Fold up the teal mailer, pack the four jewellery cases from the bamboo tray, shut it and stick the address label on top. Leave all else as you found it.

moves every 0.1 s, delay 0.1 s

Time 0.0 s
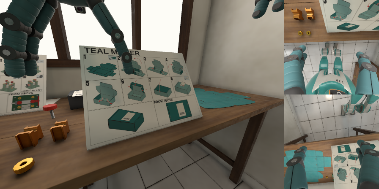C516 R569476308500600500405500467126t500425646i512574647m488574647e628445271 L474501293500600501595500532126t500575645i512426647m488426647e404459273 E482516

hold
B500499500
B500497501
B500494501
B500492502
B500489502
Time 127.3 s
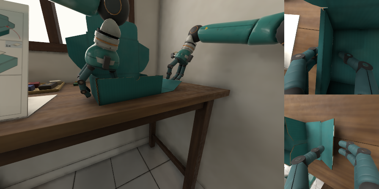C516 R539515382456590497572537558036t500473645i512526647m488526647e597478319 L460521332463590524581519556038t500527644i512472647m488472647e416452288 E482516

R490508495t500503500i500496500m500496500
R488504493t500504500i500496500m500496500
R488501494500500501500t500501500i500499500m500499500 Lt500521504
R492496497501500504500t500507499i500495499m500495499
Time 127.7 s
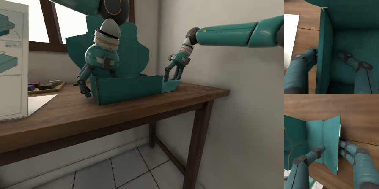C516 R535518379456590498572537558029t500476645i512522646m488522646e597480318 L460521332463590524581519556038t500527644i512472647m488472647e416452288 E482516

R497491500501499507500t500506500i500495500m500495500
R499491501500499506500t500503500
R499495501499499504500t500503501i500502501m500496501
R498497501t500503501i500503500m500496500
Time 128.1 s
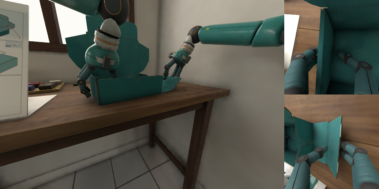C516 R533514379449586498569542559020t500481645i512519647m488517646e599480317 L460521332463590524581519556038t500527645i512472647m488472647e416452288 E482516

R497499501t500504501m500495500
R498500501t500505500m500498500 Lt500521503
Rt500502499i500497499m500498499
Rt500505497i500494498m500495498
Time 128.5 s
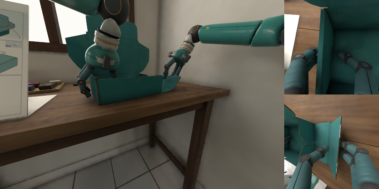C516 R532513378448585497568543559015t500486646i512522647m488515647e599480318 L460521332463590524581519556038t500527645i512472647m488472647e416452288 E482516

Rt500508496i500491498m500492497
Rt500511495i500489497m500490496
hold
Rt500507497i500493498m500492497
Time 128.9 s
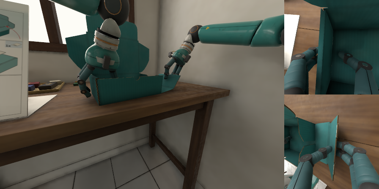C516 R532513378448585497568543559000t500494642i512513644m488509645e599480318 L460521332463590524581519556038t500527645i512472647m488472647e416452288 E482516

hold
R500500501
R499497500501501498500t500507497i500494498 Lt500522503
R497493500502501496500m500492497
R495488499503502495500
R494484497505502493500i500494498
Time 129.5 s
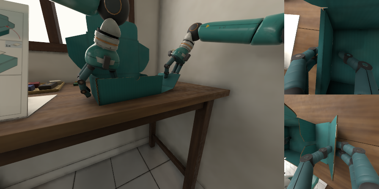C516 R532512378451587499570540559000t500494642i512512645m488508645e599478318 L460521332463590524581519556038t500527645i512472647m488472647e416452288 E482516

R491481495506503490500m500492497
R487479493507504488500t500508497
R484478491509505487500
R482479489509505487500
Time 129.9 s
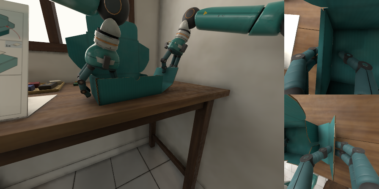C516 R528504376463593509577525559000t500494642i512511645m488508645e597473319 L460521332463590524581519556038t500527645i512472647m488472647e416452288 E482516

R479481488508505487500t500509495i500494498m500490496
R477484487508504487500
R476487486507504488500
R476490486507504489500
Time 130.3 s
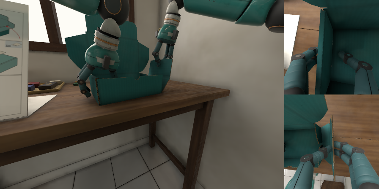C516 R519496370483596524584501554000t500494643i512510644m488509646e589467323 L460521332463590524581519556038t500527645i512472647m488472647e416452288 E482516

R479493487505503492500t500510495i500496499m500489495e476488509
R481496489503502496500e484486505 L499514500
R485498492501501498500e489490503
R489499494
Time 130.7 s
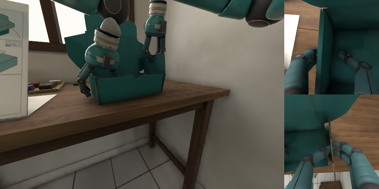C516 R510492364496595532586487550000t500494643i512509645m488509646e579463327 L460520332463590524581519556038t500527645i512472647m488472647e416452288 E482516

R494500497
R497500500
R499500501
Rt500511494i500498499m500487495
